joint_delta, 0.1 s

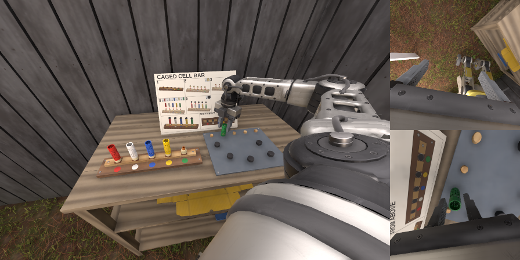R joints 66 87 -73 92 -91 83 -84, 369 -515 52, 0 0 -100, -100 3 0, 37. L joints -4 127 25 107 131 -95 29, 340 331 318, 0 0 -100, 0 -100 0, 110. Torso joints 408. Base. Head -44 38. Camera 102 -60 435, 57 -54 -62, -69 -72 0

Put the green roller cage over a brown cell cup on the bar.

R500500500500500500500484 B500500500 E501500
